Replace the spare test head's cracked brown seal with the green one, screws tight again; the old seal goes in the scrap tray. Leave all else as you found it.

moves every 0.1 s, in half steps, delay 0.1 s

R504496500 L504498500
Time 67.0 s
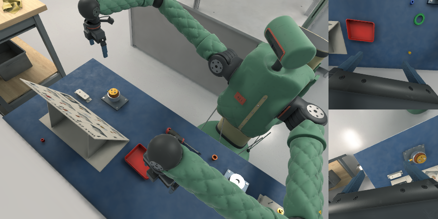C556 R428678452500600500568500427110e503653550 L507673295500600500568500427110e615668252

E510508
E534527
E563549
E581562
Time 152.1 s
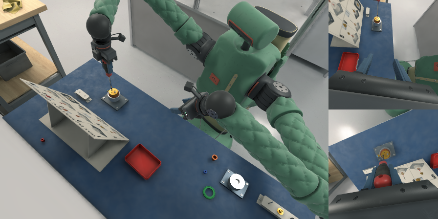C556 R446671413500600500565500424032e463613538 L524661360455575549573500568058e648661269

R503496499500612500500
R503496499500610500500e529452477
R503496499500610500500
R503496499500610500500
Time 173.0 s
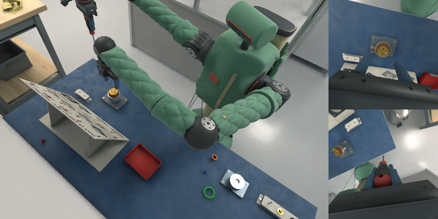C556 R418660473500600500435500576032e464660575 L449694411500600500577500436065e543649326

L503538499
L503544499
L503542499
L503534499
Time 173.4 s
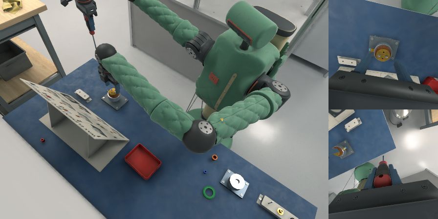C556 R418660473500600500435500576032e464660575 L449703410500600500577500436065e542653325

L504524500e493514505
L504516500
L503508499
hold
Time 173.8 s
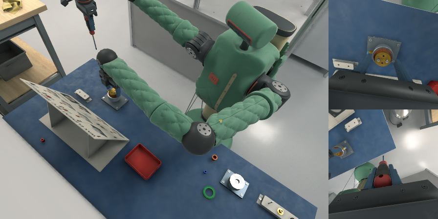C556 R418660473500600500435500576032e464660575 L449708410500600500577500436065e542655324

R503496499
L502496501500500500460
L502496501500500500460
L504498500500500500460
L504498500500500500460
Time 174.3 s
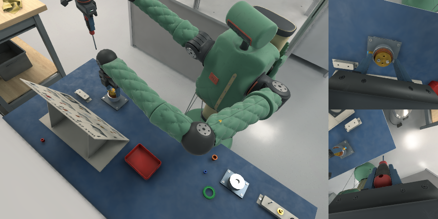C556 R418660473500600500435500576032e464660575 L448708410500600500577500436051e542656324

L504498500500500500490
L504498500500500500490
L504498500500500500490
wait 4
L504492500
L504484500
L505470498
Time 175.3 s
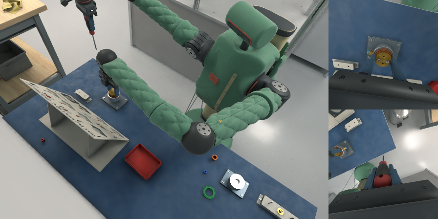C556 R418660473500600500435500576032e464660575 L448708410500600500577500436043e542656324

L510458499
L524452497
L541454495
L564470487
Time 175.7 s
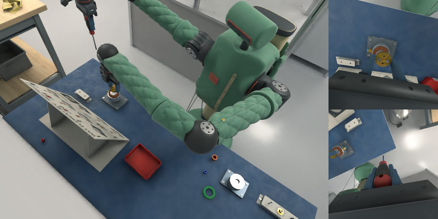C556 R418660473500600500435500576032e464660575 L452700410500600500577500436043e543652324

L581490478
L589514462
L588534453
L578554445
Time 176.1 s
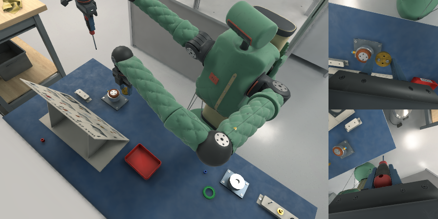C556 R418660473500600500435500576032e464660575 L468700404500600500577500436043e553651313

L564564442e549540440
L546568450e537542454
L530566462e522542469
L519560478
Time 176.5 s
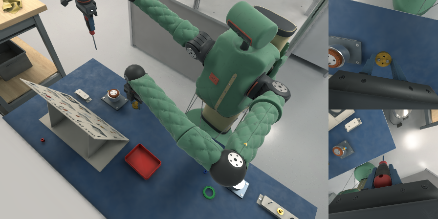C556 R418660473500600500435500576032e464661576 L480714393500600500577500436043e564657300

L508544490
L505532498
L503520499
L503510499
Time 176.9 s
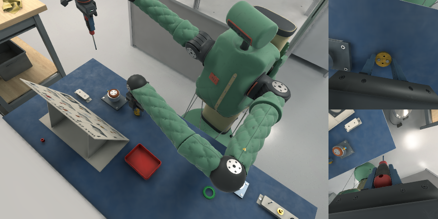C556 R418660473500600500435500576032e464661576 L481724391500600500577499436043e565664297

L503504499
L503500499
L502498501502500501521
L502498501
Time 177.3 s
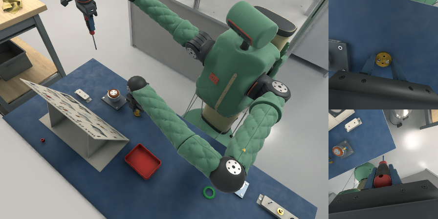C556 R418660473500600500435500576032e464661576 L481725391500600500577500436043e565665297

L503498499500500500500
hold
hold
hold
L504492502
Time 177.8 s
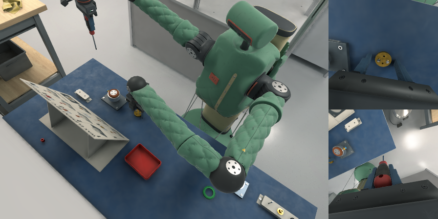C556 R418660473500600500435500576032e464661576 L481726391500600500577500436064e566665297

L502484501
L502468501
L498450504500500500510
L491430509
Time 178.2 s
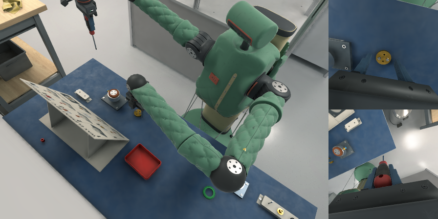C556 R418660473500600500435500576032e464661576 L481721391500600500577500436064e566664297

L481418514
L462410523e469456540
L449412531
L433426543
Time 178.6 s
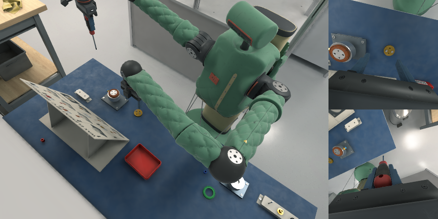C556 R418660473500600500435500576032e464661576 L474704395500600500577500436074e563655302

L420446550
L416476552
L423500549
L438524539
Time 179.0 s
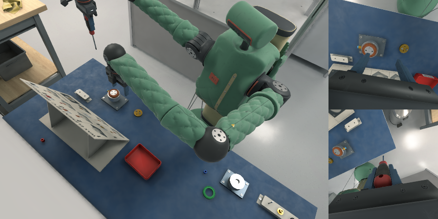C556 R418660473500600500435500576032e464661575 L457695405501600500577499436074e550649316

L458538527
L479546513
L493548505
L500538500
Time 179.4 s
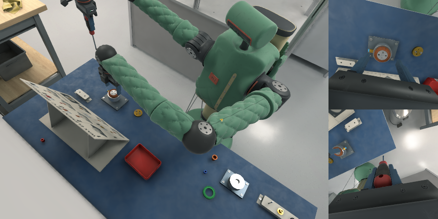C556 R418660473500600500435500576032e464660575 L449704410501600500577499436074e542654325

L502526501e493516505
L504516500
L504508500
L503502499
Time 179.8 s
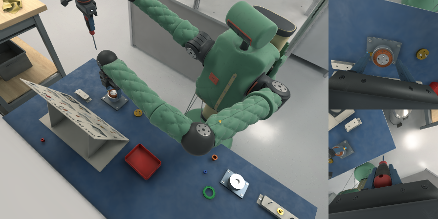C556 R418660473500600500435500576032e464660575 L449710411500600500577500436074e542656324

hold
L502498501500500500460
L502496501500500500460
L503496499500500500460
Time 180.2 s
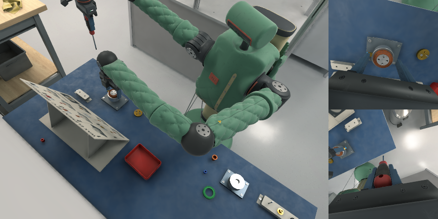C556 R418660473500600500435500576032e464660575 L449711411501600500577500436074e542657324

L503496499500500500460
L504498500500500500490
L504498500499500502490
L504496500499500502490
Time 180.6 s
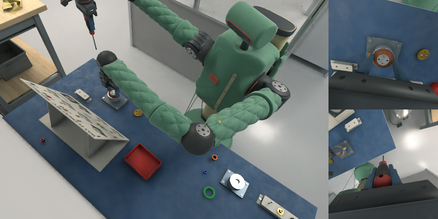C556 R418660473500600500435500576032e464660575 L449711411500600500577500436053e542657324

L504496500500500500500
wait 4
L504492500
L504484500
L505468498
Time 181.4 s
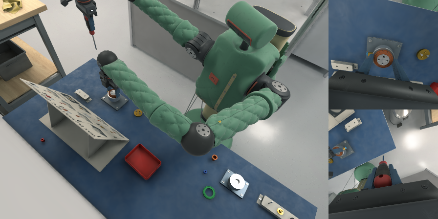C556 R418660473500600500435500576032e464660575 L449710411500600500577500436053e542657324

L507456492
L517448477
L525450459
L534468434
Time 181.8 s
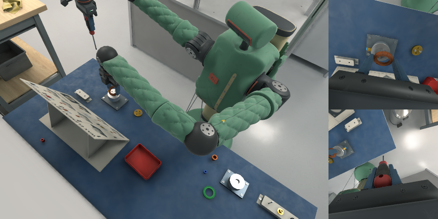C556 R418660473500600500435500576032e464660575 L451701407500600500577500436053e544653323

L544484417
L551494403
L556498394
L559500393e570512431
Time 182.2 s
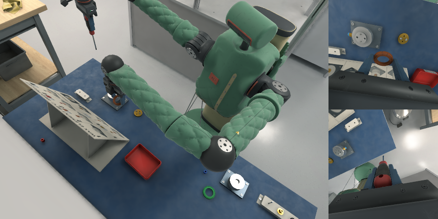C556 R418660472500600500435500576032e464660575 L460699388500600500577500436053e555652310

L559500393e572512435
L558500390e573518438
L556502394e572518444
L556502389e577514447
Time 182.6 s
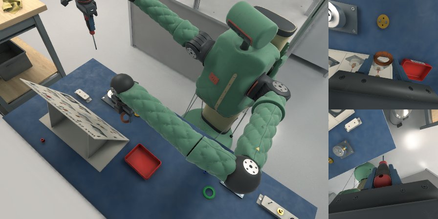C556 R418660473500600500435500576032e464661576 L472700366500600500577500436053e573655294

L558500390
L557500392
L555500396
L550500404
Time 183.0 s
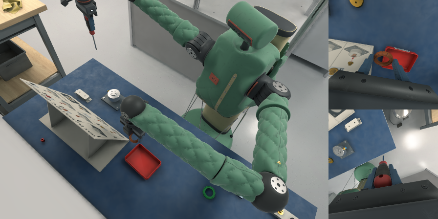C556 R418660473500600500435500576032e464661576 L483701342500600500577500436053e592657282

L544500419
L531500444e535508485
L519498465
L510498482
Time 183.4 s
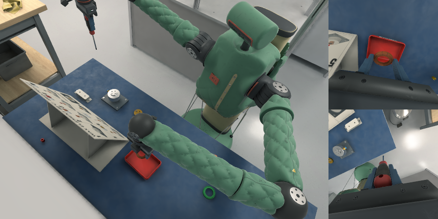C556 R418660473500600500435500576032e464661576 L491701327500600500577500436053e606660276

L506498494
hold
hold
hold
L502506501
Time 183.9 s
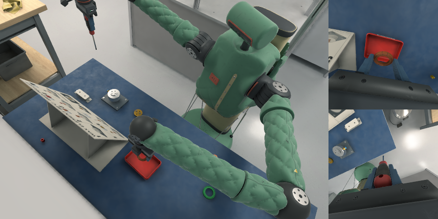C556 R418660473500600500435500576032e464661576 L492701325500600500577500436053e608660276

L502516501
L504532500
L504544500
L503556499
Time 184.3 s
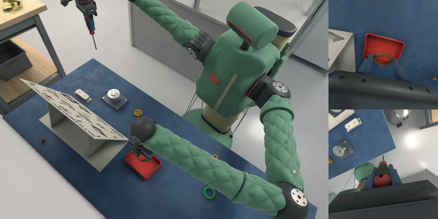C556 R418660473500600500435500576032e464661576 L492705325500600500577500436053e608662275

L502562501
L502558501e492528498
L504550502
L503532499
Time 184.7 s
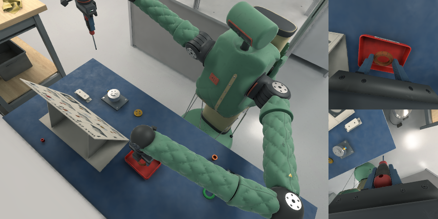C556 R418660473500600500435500576032e464661576 L492718325500600500577500436053e607668274

L503522499
L503512499
L502506501
hold
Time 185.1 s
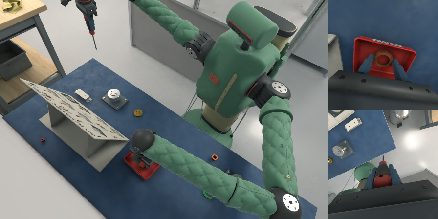C556 R418660473500600500435500576032e464661576 L492724325500600500577500436053e607671274

L503498499500500500514
L504498500500500500511
hold
hold
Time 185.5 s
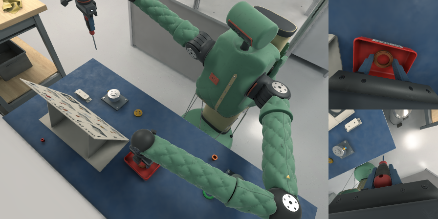C556 R418660473500600500435500576032e464661576 L492724325500600500577500436058e607671274

hold
hold
L502492501
L503484499
L503468499
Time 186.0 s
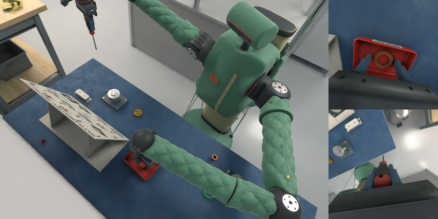C556 R418660473500600500435500576032e464661576 L492724325500600500577500436064e607671274

L505454498
L516446495
L533446486500500500510
L557456475
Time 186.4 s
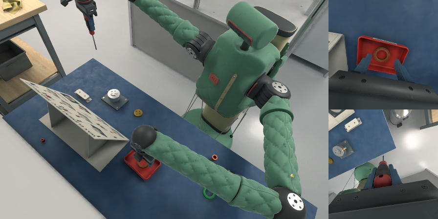C556 R418660473500600500435500576032e464661576 L494715325500600500577500436064e609667274

L580468467e571494482
L598482458e591502480
L607492454e602508481
L614498451e612514484
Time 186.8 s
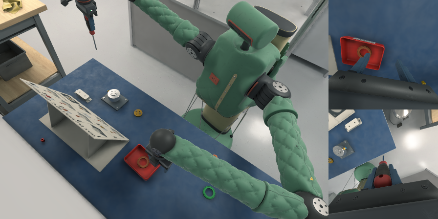C556 R418660473500600500435500576032e464661576 L511709317500600500577500436074e625665270

L613498453e611514490
L614498451e615516495
L617496450e616520500
L613496453e613522505
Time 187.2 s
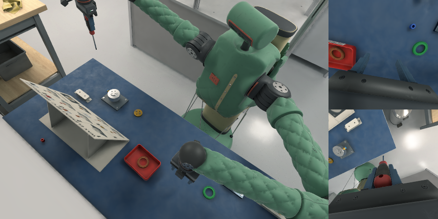C556 R418660473500600500435500576032e464661576 L535709306500600500577500436074e652668268

L611498452e612520512
L599498457e599514516
L583498466
L562498475
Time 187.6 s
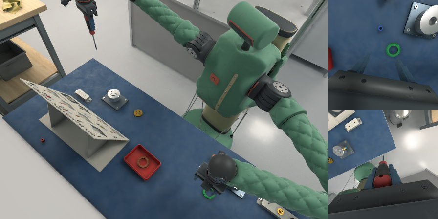C556 R418660473500600500435500576032e464661576 L557709297500600500577500436074e677672270

L539498483
L521498491
hold
hold
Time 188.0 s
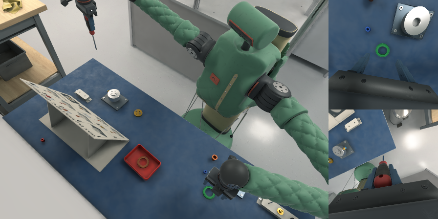C556 R418660473500600500435500576032e464661576 L564709294500600500577500436074e687674273

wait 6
L502500501
hold
hold
hold
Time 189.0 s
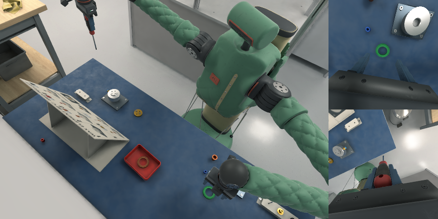C556 R418660473500600500435500576032e464661576 L564709294500600500577500436074e687674273

L502508501
L502518501
L501530503
L501538503
L503546504
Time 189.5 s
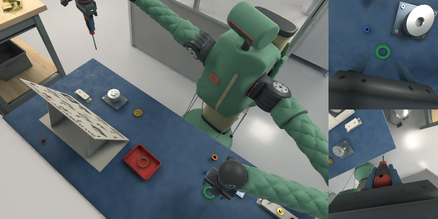C556 R418660473500600500435500576032e464661576 L564713294500600500577500436074e687675272

L504544502
L502536501e496508498
L502526501
L502516501
